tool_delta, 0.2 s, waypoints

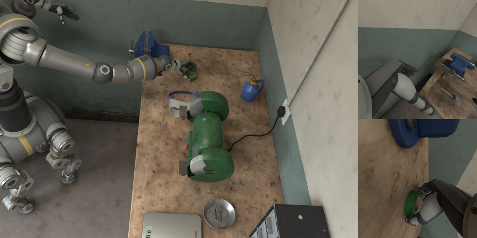R 192 1304 1264, 70 68 -20, 26 1 97, 54, tips 13 7 104, 18 75 105, 3 73 105, -10 68 102, -23 69 91. L -417 1169 1448, 63 59 -51, -50 -20 -84, 81, tips 13 10 103, 18 -89 104, 3 -89 105, -11 -90 102, -24 -88 86. Camera 1478, 8 80 60, 99 -10 0

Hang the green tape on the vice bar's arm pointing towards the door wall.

R488496485500500500485t501523497i500484499m500493499r500499500l500499500 L500500500
